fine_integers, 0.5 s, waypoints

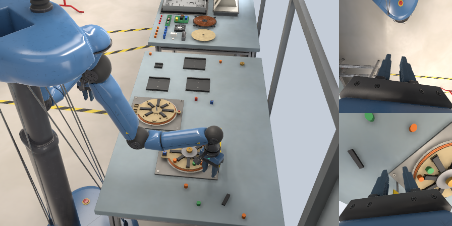R 353 -571 930, 0 1 -100, -12 99 1, 37. L 310 282 891, 0 0 -100, -52 86 0, 25. Base. Camera -521 -1199 2174, 54 54 -65, 71 -71 0
35303,-57094,93005,-1924,31326,169,3675,31008,28157,89110,-8404,30245,-6,2475,0,0,0

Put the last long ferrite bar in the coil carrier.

32833,-68714,91102,-4316,31149,11,3675,31022,28145,89109,-8404,30245,10,2475,0,-2,2
